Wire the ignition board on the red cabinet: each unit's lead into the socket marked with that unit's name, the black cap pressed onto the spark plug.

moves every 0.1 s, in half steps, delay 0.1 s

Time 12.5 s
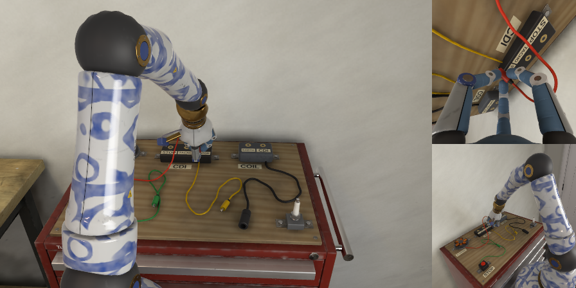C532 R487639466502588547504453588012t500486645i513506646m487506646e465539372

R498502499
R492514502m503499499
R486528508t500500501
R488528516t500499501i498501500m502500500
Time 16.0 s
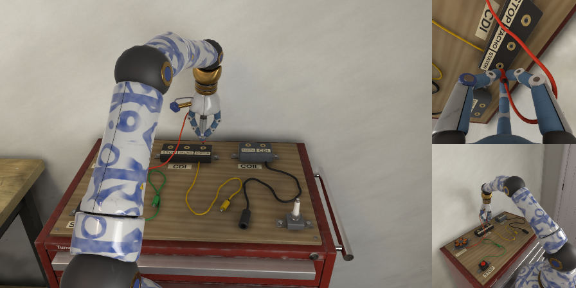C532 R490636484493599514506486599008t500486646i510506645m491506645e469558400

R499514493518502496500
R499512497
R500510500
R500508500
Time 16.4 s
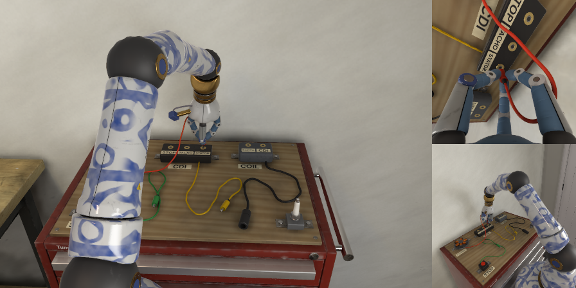C532 R490639483495597525506475597008t500486646i510506645m491506645e468553395

R499508497
R500510500
R500512500
R500514500
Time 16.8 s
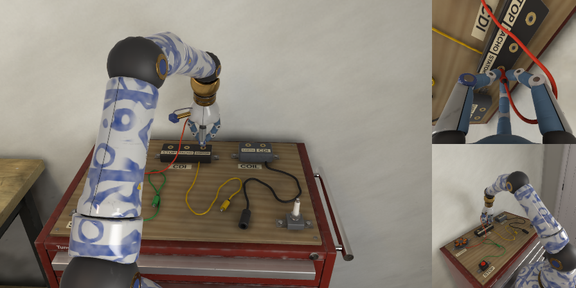C532 R489640483495597525506475597008t500486646i510506645m491506645e468553395

hold
hold
hold
R500512500t500517491i481489487m519488487
R500514500i480488486m519488486
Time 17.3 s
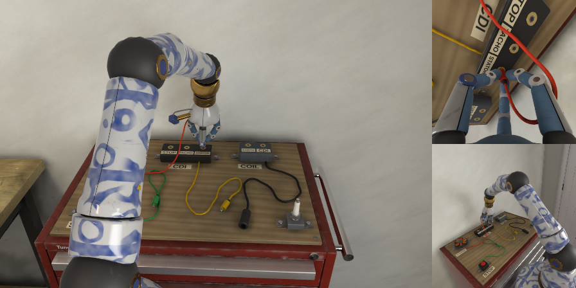C532 R489641483495597525506475597008t500486645i510506644m491506645e468554395

R500518500
R499520502
R499518502
R500518500
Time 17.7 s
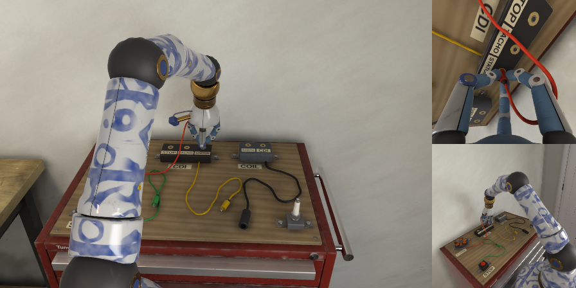C532 R489642483495597525506475597008t500487645i510506644m491507644e468554396

hold
hold
R501510503
R500502500
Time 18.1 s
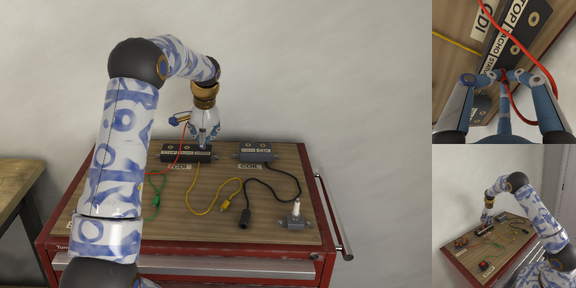C532 R489642483495597525506475597008t500487645i510507644m491507644e468554396

R500498500
R500496500
hold
hold
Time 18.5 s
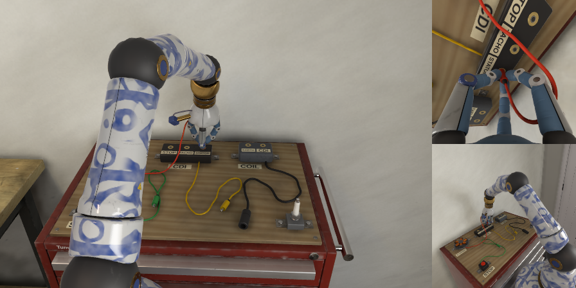C532 R489642483495597525506476597008t500487646i510506644m491506644e468554396

R500500500t500515491i483489488m517489488
Rt500506496i493495495m507495495
Rt500495500i505502501m494502501
R500498500t500492501i510505502m490505502
R501496498t500491501i510506502m489505502
R501494498t500495501i507504502m493504502
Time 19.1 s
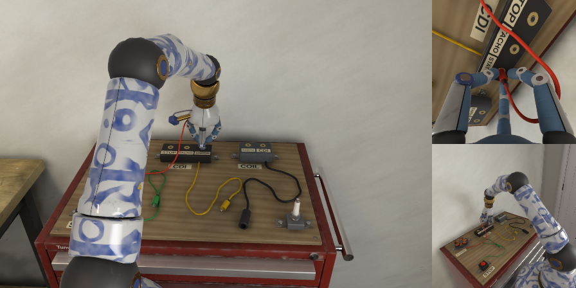C532 R489642483495597525506476597021t500480646i516509646m484509646e468554396

R501492498i502501501m498501501
R499486497
R501476489t500501500
R504468477
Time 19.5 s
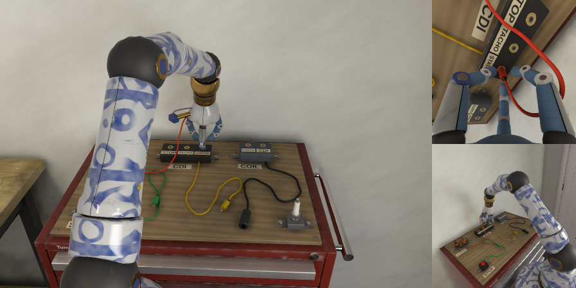C532 R489640483495597525506476597030t500477647i520511647m480511647e468553395

R499458461496498500500
R489454446489498499500
R475458433476496498500
R464468429465494497500
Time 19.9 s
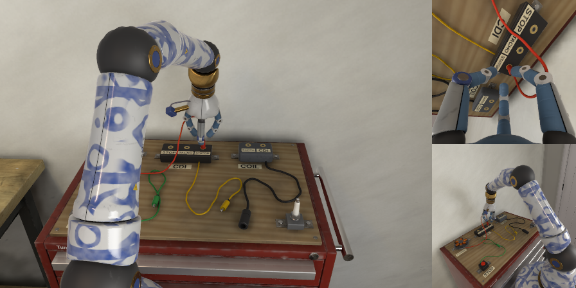C532 R488631473495598520505480598029t500478646i520511647m480511647e466548388

R459480434461494496500
R454488435461494496500
R452496439460492498500
R453502441458492497500
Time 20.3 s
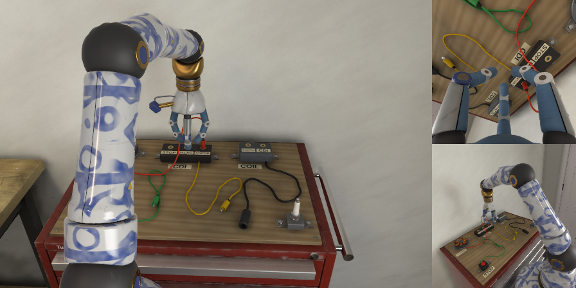C532 R480627459497600494501506600029t500478646i520511647m480511647e462546386

R453510444458494497500
R451516445459494495500
R450526447461492496500
R452536450461492496500
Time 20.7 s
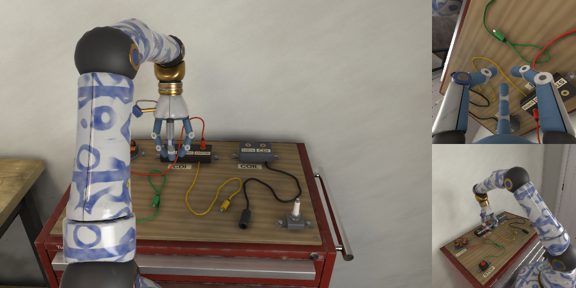C532 R470629446501594467496533594029t500478646i520511647m480511647e458548390

R462544458464494498500
R471546470471496498500
R482542483480498498500
R491534492487498499500
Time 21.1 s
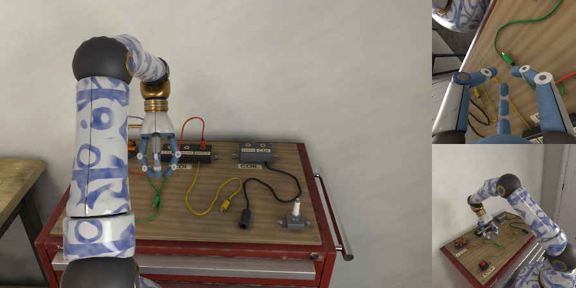C532 R463638438505584446494554584029t500478646i520511647m480511647e454554396

R497520496
hold
hold
hold
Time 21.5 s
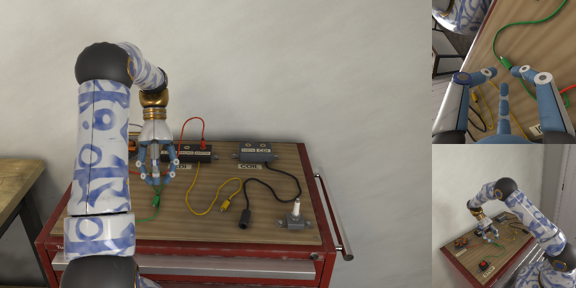C532 R462642437505582443493557582029t500478646i520511647m480511647e453557399

R498506487500510500500
R497514473500520500500
R497522469500524500500
R499528474500522500500
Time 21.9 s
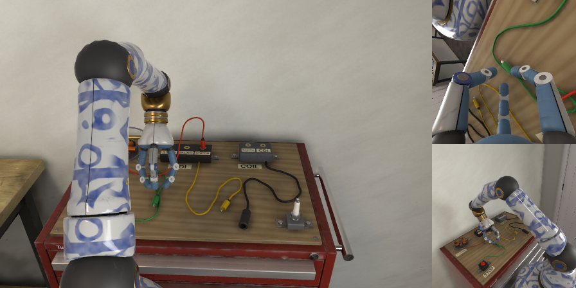C532 R461644433500582443500557582029t500478646i520511647m480511647e453556398

R500530484500514500500
R499528493500506500500
R499522497
R498516499
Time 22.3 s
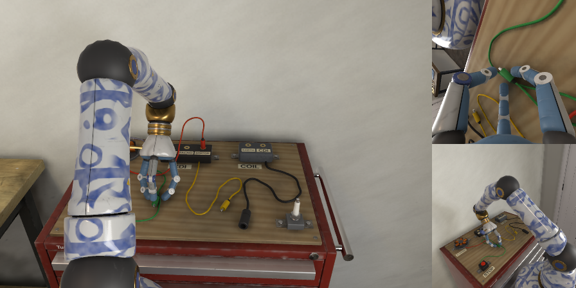C532 R461650431495582443508558581029t500478646i520511647m480511647e454556398

R501508498i500501500m500501500
hold
Ri501504501
Rm499504501
Rt500502500i498502501m502502501
R500506500500502500500t500508500i493499501m507499501
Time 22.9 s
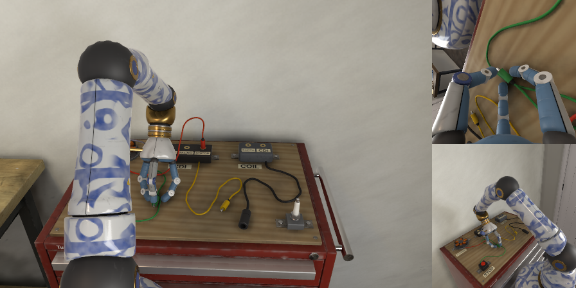C532 R461651431495582443508557582026t500478646i519508646m481509646e454556399

R499506502500504500500t500505500i497501501m503500501
Rt500504498i495500498m505499498
Rt500504498i494499498m506499498
hold
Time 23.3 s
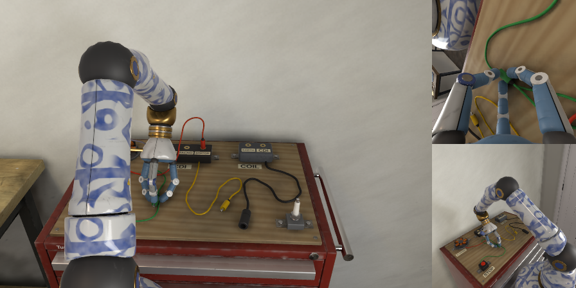C532 R461651431494582443509557582015t500484646i514506645m486506645e455556399

Ri495500499
R499498497
R499488493
R499478486
R498470467i497500499m503500499
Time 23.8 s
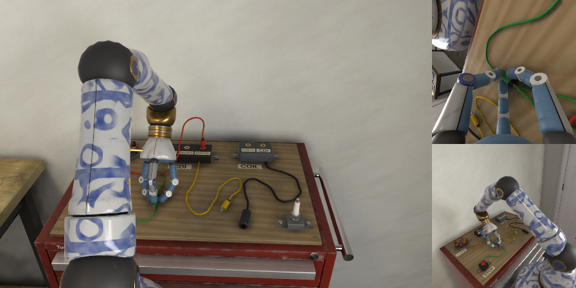C532 R461651430494582443509557581012t500486645i513506645m487506645e455556398

R498466451
R498464446
R498466455i496499498m504499498
R499480474
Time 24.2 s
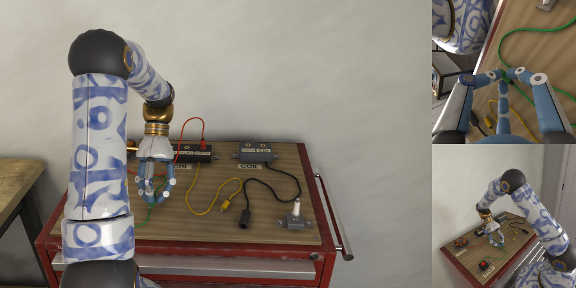C532 R460644422494582443509557582012t500487645i513506645m487506646e454548390

hold
Ri496499499
hold
hold
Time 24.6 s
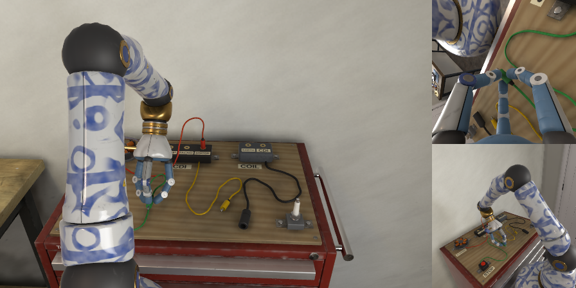C532 R460642418494582443509557582012t500487645i513506645m487506645e455546387

hold
hold
R499478513512500500500
R501460526526500499500
